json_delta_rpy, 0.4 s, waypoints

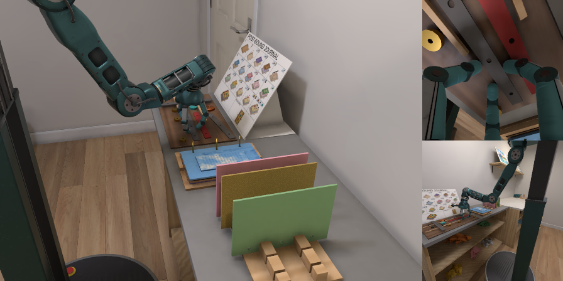R 431 214 23, 0 0 -100, 46 -89 0, 36, tips 0 -26 152, 23 13 153, -23 13 152. Base. Camera 212 -948 630, 21 84 -49, 97 -25 0

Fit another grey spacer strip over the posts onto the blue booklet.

{"arm": {"position": {"x": -0.3, "y": -0.1, "z": -1.3}, "rotation": {"roll": 0.0, "pitch": 0.0, "yaw": -0.1}, "grip": 0.13, "thumb": {"thumb_x": 0.0, "thumb_y": 10.0, "thumb_z": 0.0}, "index": {"index_x": -9.0, "index_y": -5.0, "index_z": 0.0}, "middle": {"middle_x": 9.0, "middle_y": -5.0, "middle_z": -0.1}}}
